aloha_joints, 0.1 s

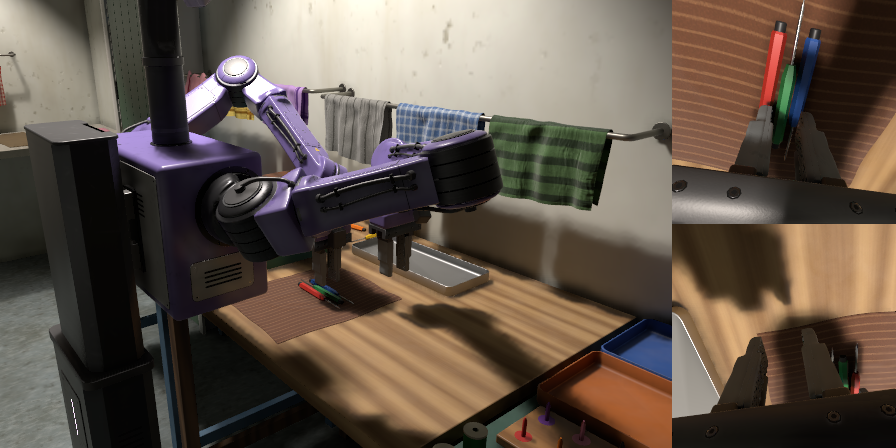R joints 119 53 63 124 -50 -93 4, 410 -175 92, 0 0 -100, -100 1 0, 34. L joints 123 4 61 112 -46 -67 20, 339 -48 47, 0 0 -100, 100 0 0, 24. Torso joints 664. Base. Camera -330 -939 536, 58 75 -32, 79 -62 -1
[2.154, 0.066, 1.072, 1.958, -0.798, -1.164, 0.346, 0.26, 2.084, 0.924, 1.095, 2.165, -0.866, -1.626, 0.067, 0.37, 0.664, 0.000, 0.000, 0.000]

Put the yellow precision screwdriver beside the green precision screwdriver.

[2.173, 0.076, 1.085, 1.960, -0.766, -1.184, 0.339, 0.26, 2.084, 0.924, 1.095, 2.164, -0.866, -1.626, 0.067, 0.37, 0.664, 0.000, 0.000, 0.000]
